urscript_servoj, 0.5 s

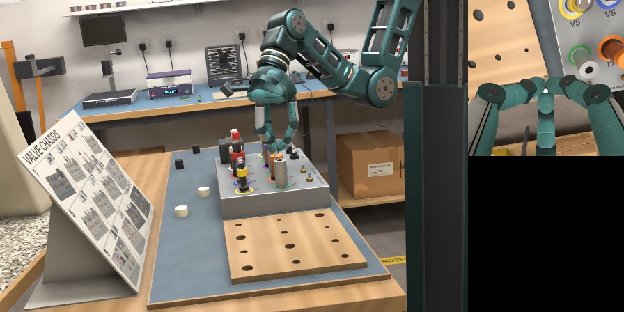R joints 18 16 118 15 -95 163, 479 -98 173, 1 0 -100, -100 -9 -1, 2, tips 0 -10 152, 8 5 152, -7 4 152. Torso joints 771. Base. Camera 1274 640 452, -65 -71 -26, -71 69 -10
servoj([0.3087, 0.2827, 2.0521, 0.2557, -1.6630, 2.8496])
rq_move(252)
set_thumb([0.000, -0.010, 0.152])
set_index([0.008, 0.005, 0.152])
set_middle([-0.007, 0.004, 0.152])
set_torso([0.771])
set_base([0.000, 0.000, 0.0000])

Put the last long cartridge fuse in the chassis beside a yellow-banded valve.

servoj([0.6284, 0.1692, 2.2519, 0.4399, -1.8259, 2.6802])
rq_move(255)
set_thumb([0.000, -0.003, 0.149])
set_index([-0.001, -0.001, 0.147])
set_middle([0.001, -0.001, 0.146])
set_base([0.000, 0.000, -0.0001])
